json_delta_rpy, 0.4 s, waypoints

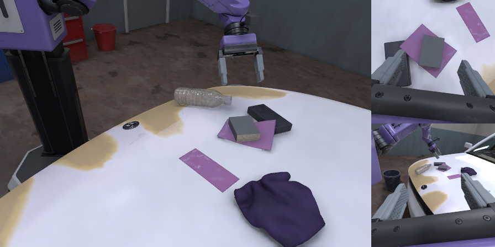R 452 -61 1145, -26 96 -7, 91 27 32, 94. L 312 756 978, 69 13 -71, 5 -99 -13, 94. Camera 925 529 1304, -77 10 -63, 6 99 9

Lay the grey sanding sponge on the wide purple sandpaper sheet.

{"done": true}
